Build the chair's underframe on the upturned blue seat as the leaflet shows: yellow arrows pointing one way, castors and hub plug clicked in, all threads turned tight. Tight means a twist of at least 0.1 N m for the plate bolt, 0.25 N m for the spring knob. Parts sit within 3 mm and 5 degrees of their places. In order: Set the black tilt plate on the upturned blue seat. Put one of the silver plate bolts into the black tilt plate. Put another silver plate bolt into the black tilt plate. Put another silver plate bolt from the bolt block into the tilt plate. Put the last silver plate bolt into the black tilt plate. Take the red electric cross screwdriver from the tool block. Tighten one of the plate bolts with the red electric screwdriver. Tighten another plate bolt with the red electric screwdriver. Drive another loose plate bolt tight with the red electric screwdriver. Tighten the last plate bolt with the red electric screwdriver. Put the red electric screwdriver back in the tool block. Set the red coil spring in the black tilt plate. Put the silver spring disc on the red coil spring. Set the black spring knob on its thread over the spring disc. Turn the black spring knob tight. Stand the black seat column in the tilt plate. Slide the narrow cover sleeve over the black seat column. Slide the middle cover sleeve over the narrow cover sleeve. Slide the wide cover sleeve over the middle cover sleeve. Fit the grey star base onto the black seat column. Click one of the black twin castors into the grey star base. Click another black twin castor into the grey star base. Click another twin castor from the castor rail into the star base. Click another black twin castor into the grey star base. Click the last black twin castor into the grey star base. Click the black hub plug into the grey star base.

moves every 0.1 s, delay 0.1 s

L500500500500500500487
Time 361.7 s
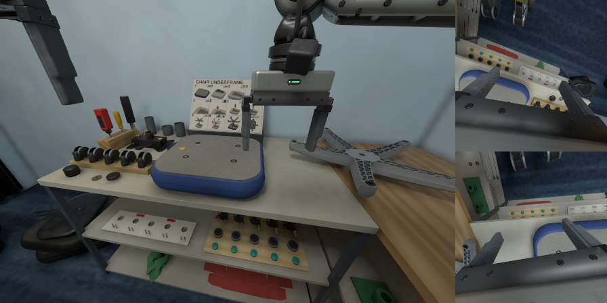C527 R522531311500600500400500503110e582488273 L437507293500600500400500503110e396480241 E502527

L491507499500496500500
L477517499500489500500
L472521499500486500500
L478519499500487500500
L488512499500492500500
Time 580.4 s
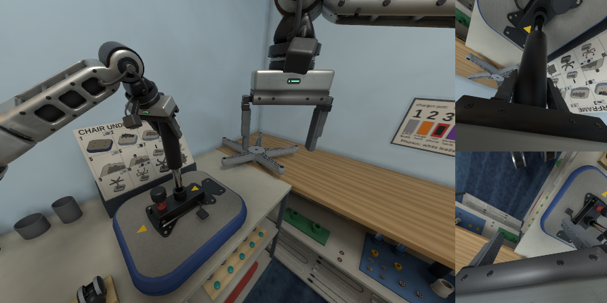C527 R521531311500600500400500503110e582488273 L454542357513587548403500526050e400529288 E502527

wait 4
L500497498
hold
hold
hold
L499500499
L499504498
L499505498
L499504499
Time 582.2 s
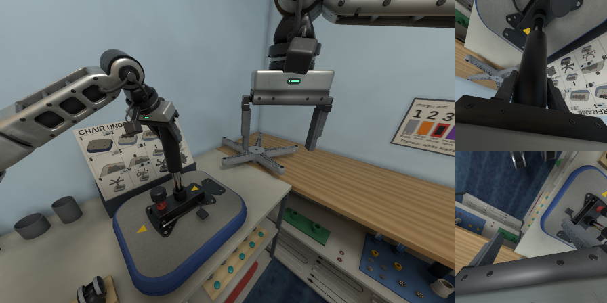C527 R521531311500600500400500503110e582488273 L453545356513587548403500526050e399531287 E502527

L500502499
L500503499
L501503499
L500503499
L500503499
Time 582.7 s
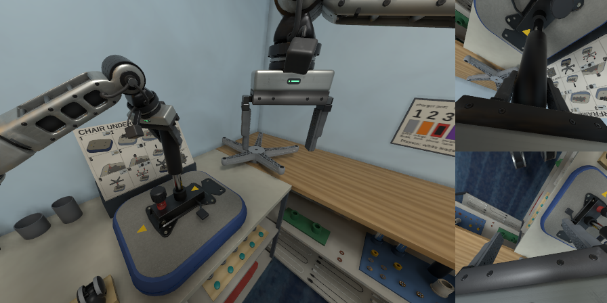C527 R521531311500600500400500503110e582488273 L454547356513587548403500526050e399532287 E502527

L500503499
L500503499
L500503499
L500503499
L500503499
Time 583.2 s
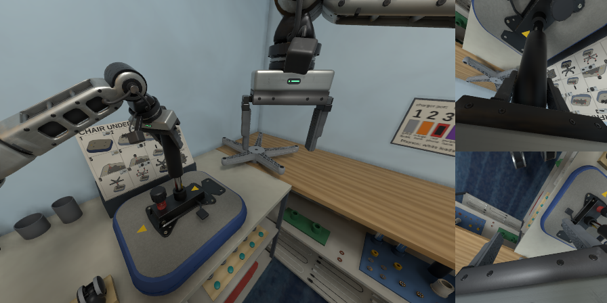C527 R521531311500600500400500503110e582488273 L453551356513587548403500526050e398534286 E502527

L500503499
L500503499
L500503499
L500503499
L500503499
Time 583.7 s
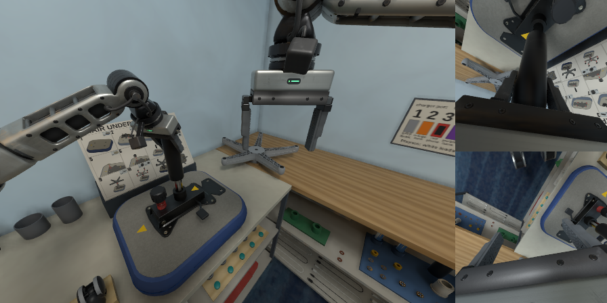C527 R521531311500600500400500503110e582488273 L454554356513587548403500526050e397535286 E502527

L500503499
L500502499
hold
L500502499
hold
hold
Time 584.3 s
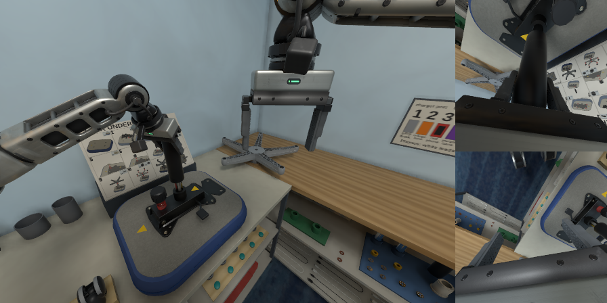C527 R521531311500600500400500503110e582489273 L453555356513587548403500526050e397536286 E502527

L500498500500500500500
hold
hold
hold
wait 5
L500502500500500500519
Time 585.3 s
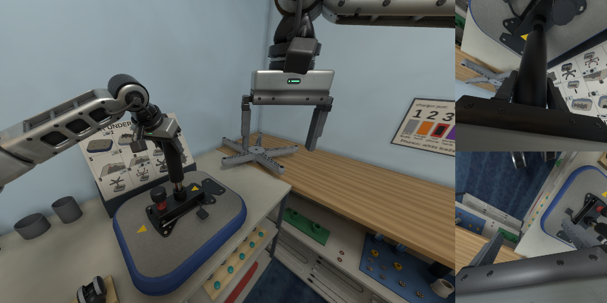C527 R521531311500600500400500503110e582488273 L454555356513587548403500526050e397536286 E502527

L500502499
L499493494
L497481488
L495468482
L494463479
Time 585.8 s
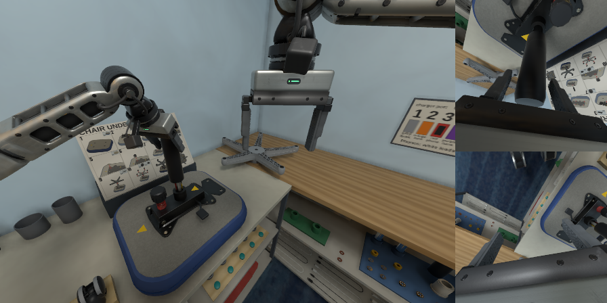C527 R521531311500600500400500503110e582488273 L453552354513587548403500526069e396534285 E502527

L493465480498495500500
L493471483496488500500
L493478487493480501500e508474502
L490485489491473501500e509465499
L485490489490470500500e506464494
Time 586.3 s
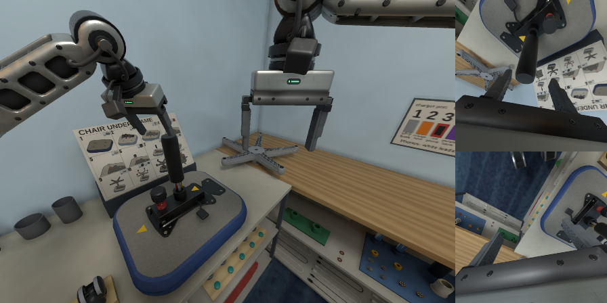C527 R521531311500600500400500503110e582489273 L449534344502590544400501504069e396524284 E502527

L481493489490470498506e503468491
L478497489490470497500e500473489
L476502489490470497500e498478487
L475506489491470496500e495482486
L474508490492470494500e493485485
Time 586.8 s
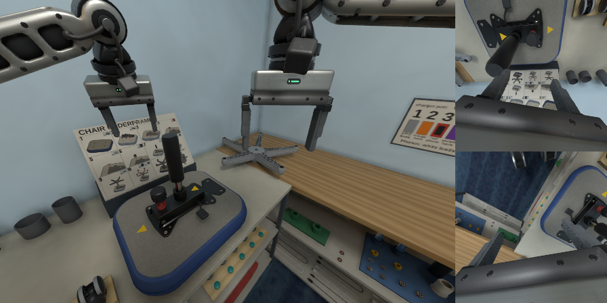C527 R521531311500600500400500503110e582489273 L439532338488596525411500455075e398508279 E502527

L474510491493470493500e492488485
L474511491493470493500e491497488
L474512492494470492500e488505491
L474514493495470492500
L474515493496470491500
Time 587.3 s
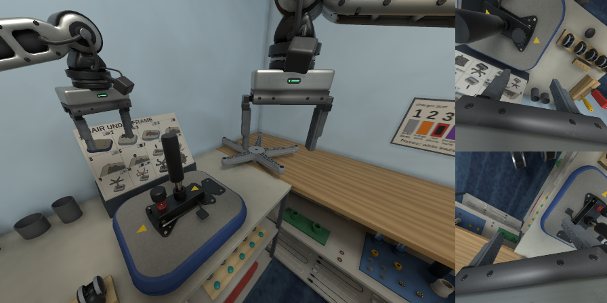C527 R521530311500600500400500503110e582489273 L424538333493600504454501411075e393504272 E502527

L474516493497470491500
L473516494498470491500
L473516495499470490500
L472516496501470490500
L474516497501472491500
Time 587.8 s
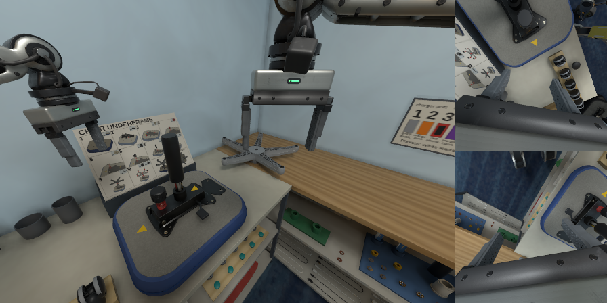C527 R521530311500600500400500503110e582488273 L409547330511599501509500400075e383512265 E502527

L484510498501483495500
L495504499
L500500500
L500499500500500500500
hold
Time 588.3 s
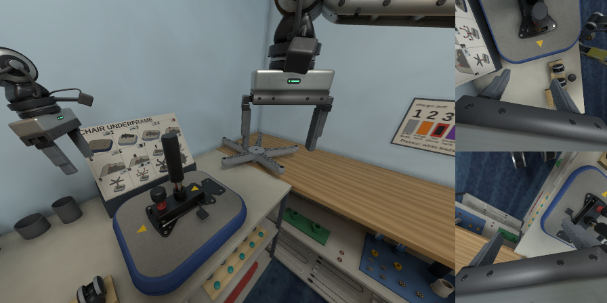C527 R521530311500600500400500503110e582488273 L404551329516599505529500404075e378517259 E502527

L494504500501493498500
L482511499502482494500
L472517497504473492500
L468519497505470492500
L468519498506470492500
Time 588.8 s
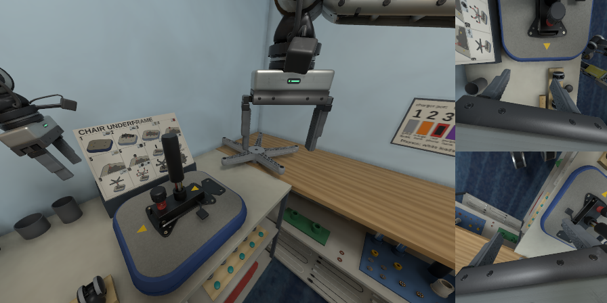C527 R521530311500600500400500503110e582488273 L395556328522596515556500417075e374522253 E502527

L468519499507470493500
L467519499508470494500
L465519498508470495500
L464520498509470496500
L464520499509470497500
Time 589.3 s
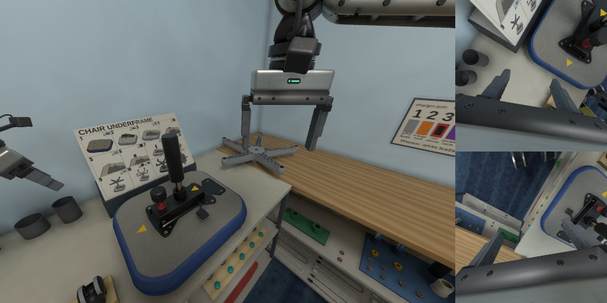C527 R521530311500600500400500503110e582488273 L377566328518590540592500460075e369533237 E502527

L463520498509470498500
L462520497510470499500e501517476
L461520497510470500500e501516480
L461520497510470501500e502514483
L460521496509470503500
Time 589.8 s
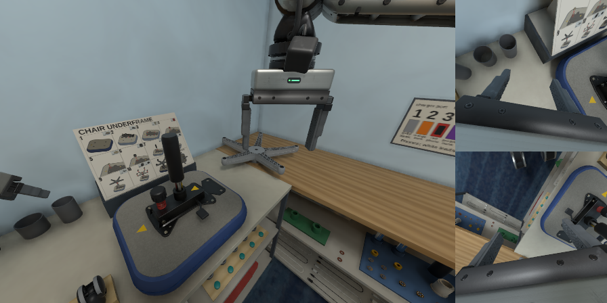C527 R521530311500600500400500503110e582488273 L357577326491581559599500515075e368541224 E502527

L459520495509470504500
L458521494509469504500
L458521493509469505500
L458521492508470507500
L458521492507470507500
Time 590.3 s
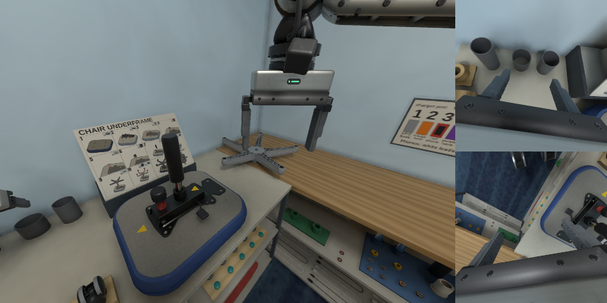C527 R521531311500600500400500503110e582489273 L334589323453569555576500565075e368543221 E502527

L458520491506469508500
L460520490505469509500
Re500500500 L464519491504472508500e504491544
L469516492503476507500e507499541
L478515493502481506500e508504533
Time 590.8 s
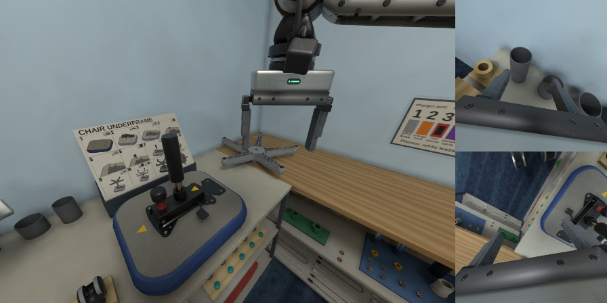C527 R521531311500600500400500503110e582488273 L314599318421555527533501595075e369537238 E502527

L488508496502487504500e507505522
L495504498501493502500
L498501499
hold
hold
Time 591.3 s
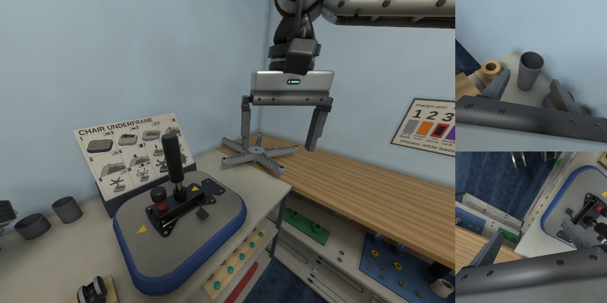C527 R521531311500600500400500503110e582489273 L308603317415550514516500599075e371539249 E502527

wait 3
L500501500
L500502501
hold
L500500500
hold
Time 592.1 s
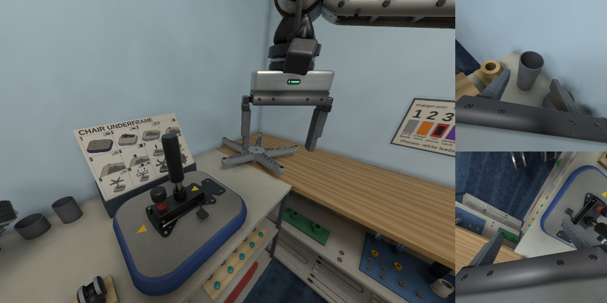C527 R521531311500600500400500503110e582489273 L308603317415550514517500599075e371539249 E502527

L497501500
L485505502
L472511504499499500500
L467515504
L470516505
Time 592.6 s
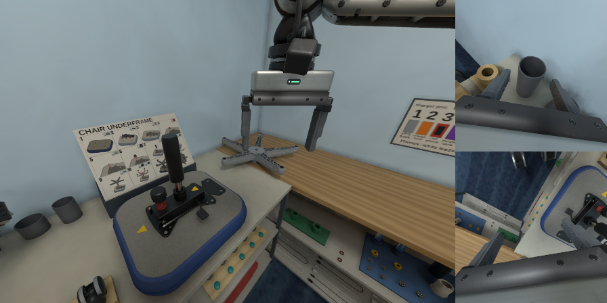C527 R521531311500600500400500503110e582489273 L302605318415550513516501599075e373541253 E502527

L477512503
L486508503
L493504502
hold
hold
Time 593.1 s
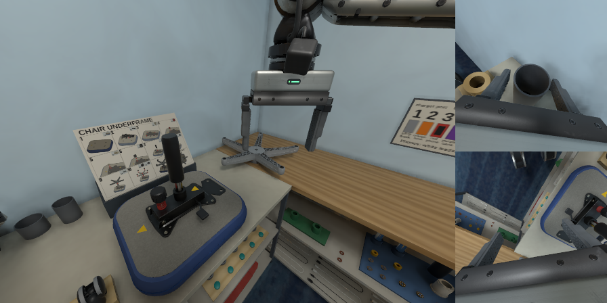C527 R521531311500600500400500503110e582489273 L291611319415550513516501599075e379549263 E502527

L500500500501500500497
hold
L500500499500500500497
hold
L500499500500500500497
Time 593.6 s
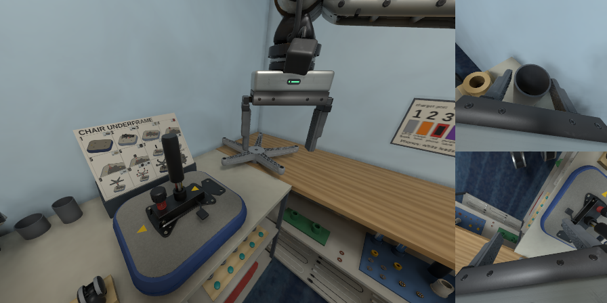C527 R521531311500600500400500503110e582489273 L292611319415550513516500599069e378549263 E502527

hold
L500500500500500500497
hold
L500500500500500500497
hold
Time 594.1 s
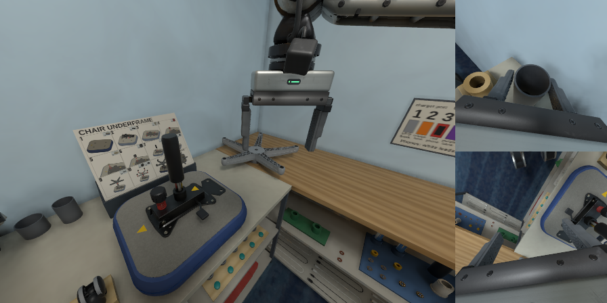C527 R521531311500600500400500503110e582489273 L292611319415550514516500599063e378549263 E502527

L500500500500500500497
hold
L500500500500500500497
hold
hold
L500500500500500500496
L500500500500500500508
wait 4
L501486501500502500500
L504471502500504500500
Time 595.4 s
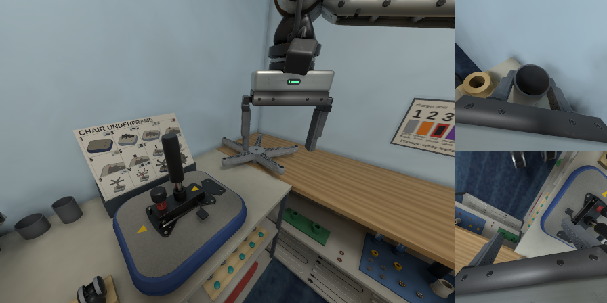C527 R521531311500600500400500503110e582489273 L292611319415550514516500599057e378549263 E502527

L514461506500509500500
L526457512500515500500
L536456516500519500500
L541456518500521500500
L545457520500522501500
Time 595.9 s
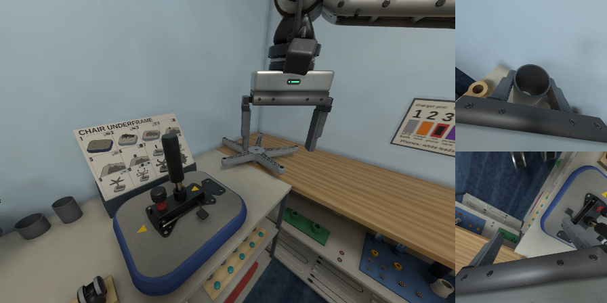C527 R521531311500600500400500503110e582489273 L304589325421551534539500592057e370537244 E502527

L547459520500523501500
L549461519500524500500
L550462519500524499500
L551462519500524500500e501505486
L553463518501525500500e501505491
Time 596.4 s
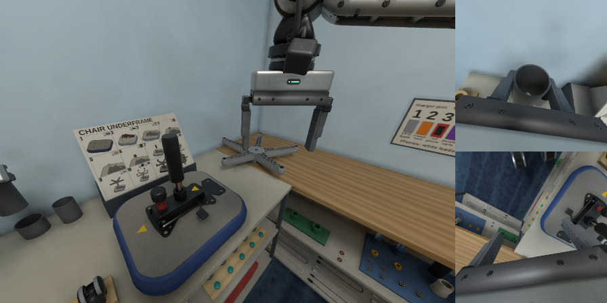C527 R521531311500600500400500503110e582489273 L330567335441551563574500568057e368538229 E502527

L553464517501525500500e500503495
L554464516500526500500
L555466516500526500500
L556466515500526500500
L556466514500526500500
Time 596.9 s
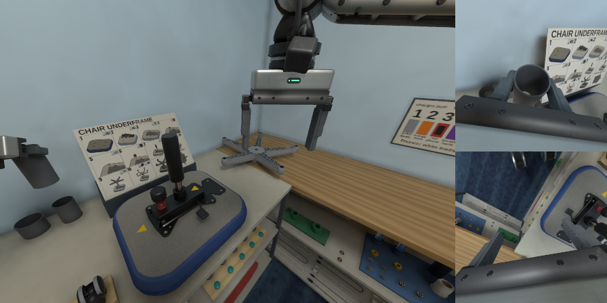C527 R521530311500600500400500503110e582488273 L356550342473550582595500532057e368538227 E502527

L556467513500526500500
L557468512500526499500
L558468511500526499500
L558468510500526500500
L558469509500527500500e507480527
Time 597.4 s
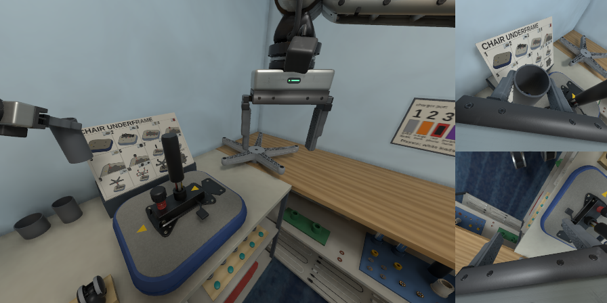C527 R521530311500600500400500503110e582488273 L389530350518550585598500479057e369533237 E502527

L559471508500527500500
L559471507501527500500
L560474507500527500500
L560474506500528500500
L561477504500528499500
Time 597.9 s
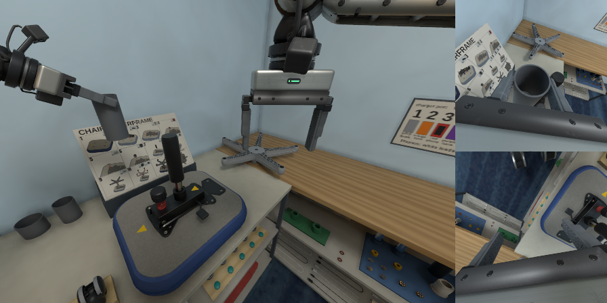C527 R521530311500600500400500503110e582488273 L421515354557550565575500434057e374522254 E502527

L560480503500527499500e528482539
L556487503501525500500e530485536
L550494502501523500500e530491533
L537505500500519499500
L523512499500514499500
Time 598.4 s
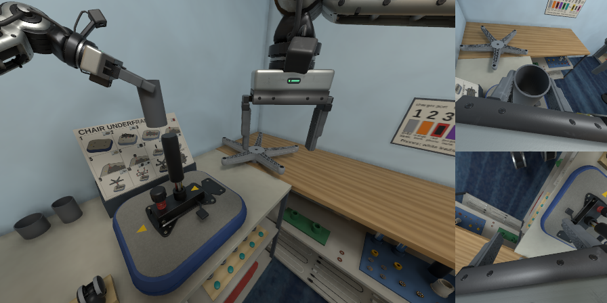C527 R521530311500600500400500503110e582489273 L451508355581550532537500407057e389514274 E502527

L510513499500509500500
L503509499500505500500
L501504499
L500501500
hold
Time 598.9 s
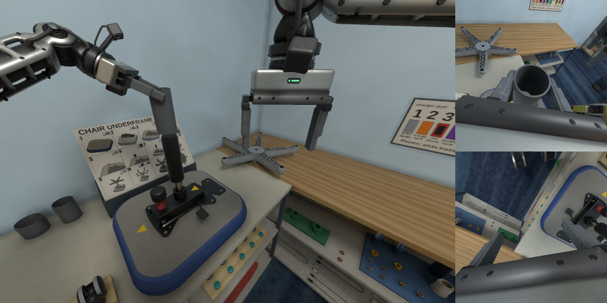C527 R521530311500600500400500503110e582488273 L455512355584549522525500403057e394516279 E502527

hold
L501508501500500501500
L502517501
L501522501500500501500
L500525500
L500537500
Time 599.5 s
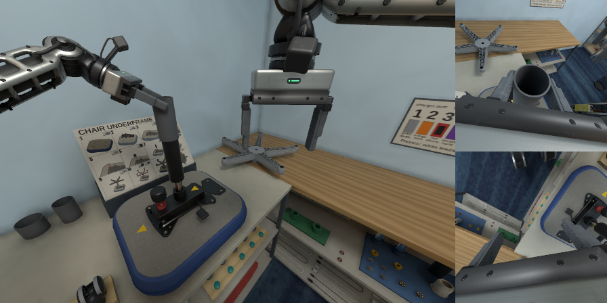C527 R521530311500600500400500503110e582488273 L456520355583551522525500403057e392519279 E502527

L500549500
L500554500e489521493
L500554500e491519493
L500554499
L499555499
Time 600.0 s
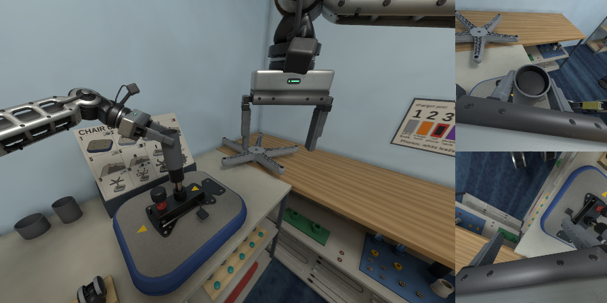C527 R521531311500600500400500503110e582489273 L456543355583550522526500403057e387529276 E502527

L499554500
L500552500
L500544500
L500533500
L499517500
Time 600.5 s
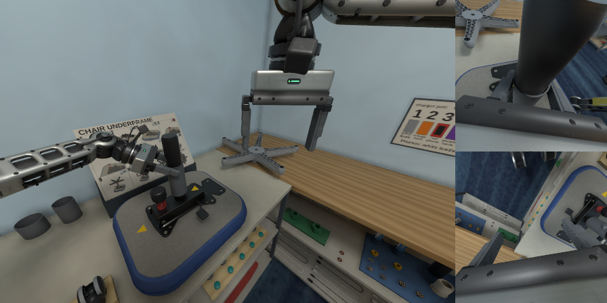C527 R521531311500600500400500503110e582488273 L456571355584550522525500403057e386541275 E502527

hold
L500500500
hold
hold
L500503500
L501506500
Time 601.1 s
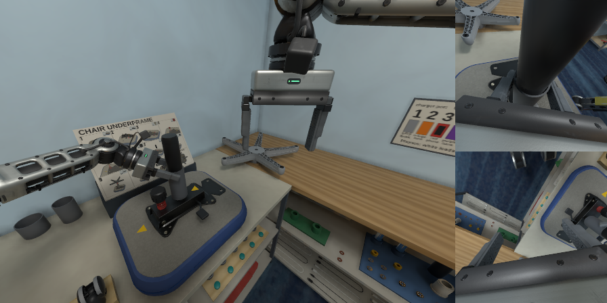C527 R521531311500600500400500503110e582489273 L456576355583551522526500403057e386543275 E502527

L501507500
L500506500
hold
L500501500
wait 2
L500501500500500500512
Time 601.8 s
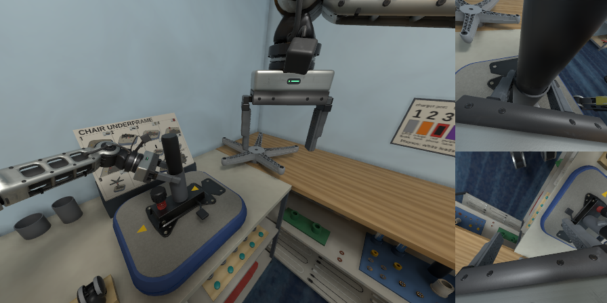C527 R521531311500600500400500503110e582489273 L456579355583550522526500403057e386544275 E502527

L498500499
L488493497
L477485494e490490489
L469480492500497500500
L466477492500493500500
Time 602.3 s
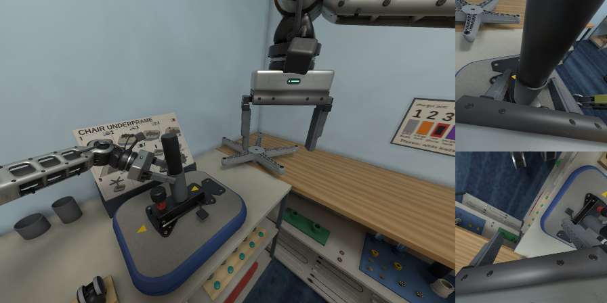C527 R521531311500600500400500503110e582489273 L451576354583550522526500403069e384542273 E502527

L465476492500484501500
L466476492500475501513
L464479488500470500500
L460482484499469500500
L455489481499469500500
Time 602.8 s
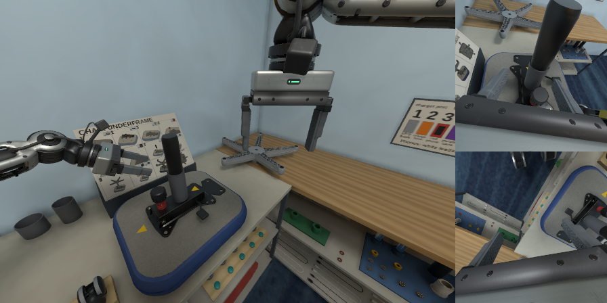C527 R521531311500600500400500503110e582489273 L434565350573551545552501415082e373536253 E502527

L452495480499469500500
L449502481499469500500
L447507484499469501500
L445515488499468501500e500503469
Re499501499 L443520493499468500500e501504479
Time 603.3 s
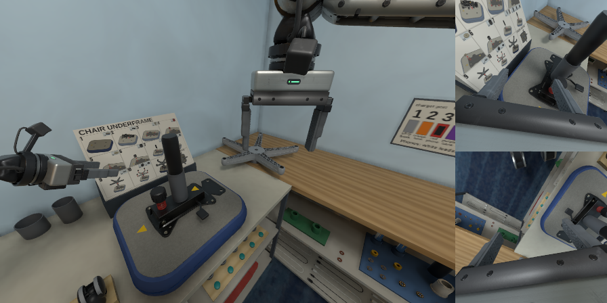C527 R521531311500600500400500503110e582489273 L406562339532552579593501462082e368536226 E502527

L442524498499469500500e502502491
Re500498500 L442527503499469500500e500501503
L444531508499468500500
L446532512499468500500
L448535515499468500500
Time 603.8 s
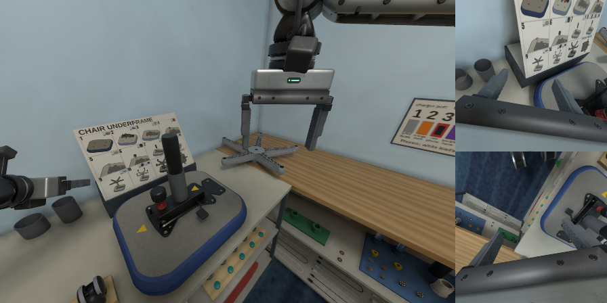C527 R521530311500600500400500503110e582488273 L378574338488554583599501513082e368537223 E502527

L451537518499468500500
L456539519499469500500
L461540519500470500500
L471538515500474500500e516507551
L482533510500479500500
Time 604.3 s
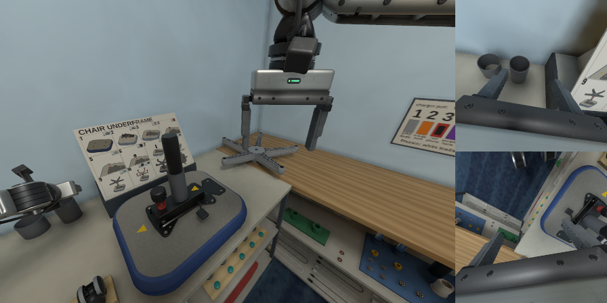C527 R521530311500600500400500503110e582488273 L351595347442555560572500569082e371539248 E502527

L491521505500486500500
L497513501499493499500
L499505500
L500502500500499500500
hold
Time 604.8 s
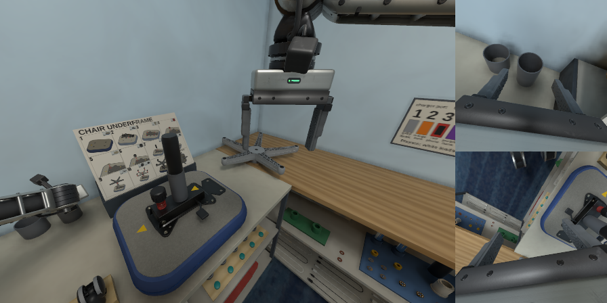C527 R521530311500600500400500503110e582488273 L345606350431556546555500583082e376542261 E502527

hold
L487508507
L475517513499500499500
L472521517
L475520516
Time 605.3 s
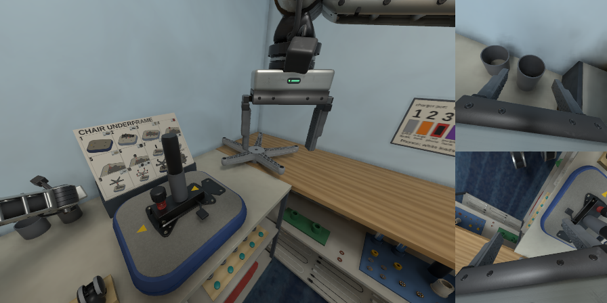C527 R521530311500600500400500503110e582488273 L340609353431556545555500584082e379545264 E502527

L482515513
L488510509
hold
hold
L500500500
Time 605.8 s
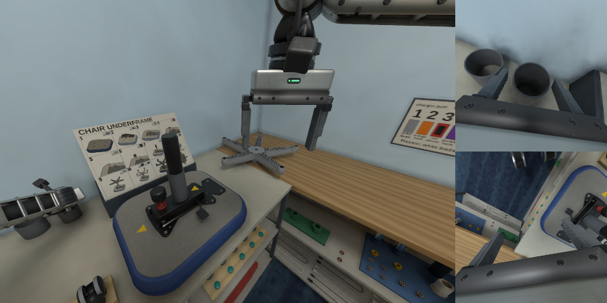C527 R521530311500600500400500503110e582488273 L331616358431557545555501584082e385551272 E502527

L499500500500500500497
hold
L500500500500500500497
hold
L500500500500500500497
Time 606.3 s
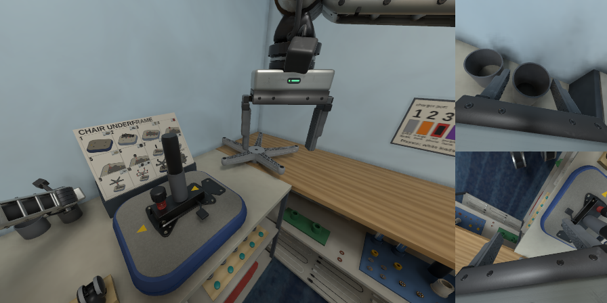C527 R521530311500600500400500503110e582488273 L331616358431557545555500584076e385551272 E502527

hold
L500500500500500500497
hold
L500500500500500500497
hold
